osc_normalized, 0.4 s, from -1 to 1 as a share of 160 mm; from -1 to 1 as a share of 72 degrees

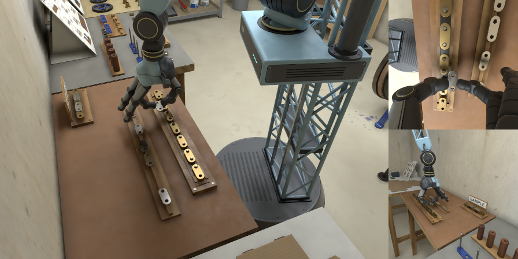R 476 157 60, 2 1 -100, 94 33 2, 14, tips 0 -21 158, 30 110 168, 0 17 161, -30 114 166. Camera 404 949 672, -4 -74 -67, -100 6 -1

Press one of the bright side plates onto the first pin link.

[0.002, -0.370, -0.056, -0.002, -0.003, -0.003, 1.00, 0.000, 0.000, 0.000, 0.000, 0.000, 0.000, 0.000, 0.000, 0.000, 0.000, 0.000, 0.000]
